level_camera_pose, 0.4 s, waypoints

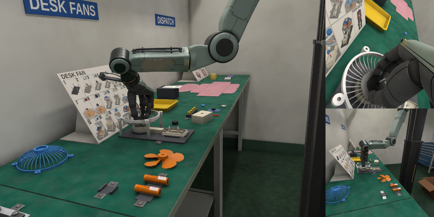R -105 283 985, 0 100 0, 47 0 88, 34, tips 20 27 149, 31 80 150, 9 81 150, -14 51 67. Base. Camera 1156, -1 25 97, 100 6 0
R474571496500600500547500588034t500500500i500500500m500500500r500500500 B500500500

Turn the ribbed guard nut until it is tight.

R474570496500600500543500590038t500498500i500502500m500502500
